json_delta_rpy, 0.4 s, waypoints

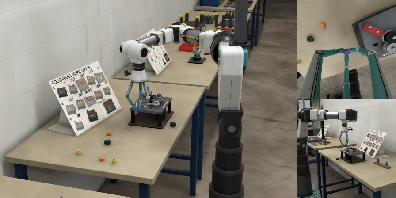R 432 -208 126, 1 1 -100, -90 -44 -1, 17, tips 0 -14 199, 13 7 199, -13 8 199. Base. Camera 187 1787 927, 9 -93 -35, -100 -10 -1

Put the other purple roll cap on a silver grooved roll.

{"arm": {"position": {"x": -50.9, "y": -96.2, "z": 24.1}, "rotation": {"roll": -0.1, "pitch": 0.6, "yaw": -3.6}, "grip": 0.01, "thumb": {"thumb_x": 0.0, "thumb_y": 9.8, "thumb_z": -2.9}, "index": {"index_x": -12.8, "index_y": -6.9, "index_z": -4.9}, "middle": {"middle_x": 13.8, "middle_y": -8.9, "middle_z": -5.1}}, "base": {"forward": 0.0, "left": 0.1, "turn_left": 0.0}}
